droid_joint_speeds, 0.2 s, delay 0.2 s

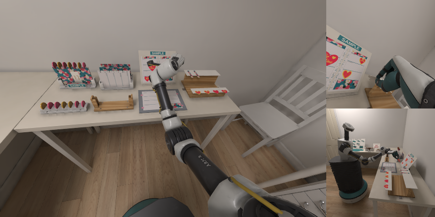R joints 62 8 72 -45 -59 43, 740 -417 957, 47 -48 -74, 52 -53 67, 0, tips 15 34 124, 18 46 124, 6 44 67, -10 41 59, -22 41 54. Torso joints 174. Base. Head -26 34. Camera 176 -38 1263, 60 -36 -71, -43 -90 9

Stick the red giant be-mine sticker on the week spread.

[0.00, 0.00, 0.00, 0.00, 0.00, 0.00, 0.99, 0.000, 0.000, 0.000, 0.000, 0.000, 0.000, 0.000, 0.000, 0.000, 0.000, 0.000, 0.000, 0.000, 0.000, 0.000, 0.000, 0.000, 0.000, 0.00, 0.00, 0.00]
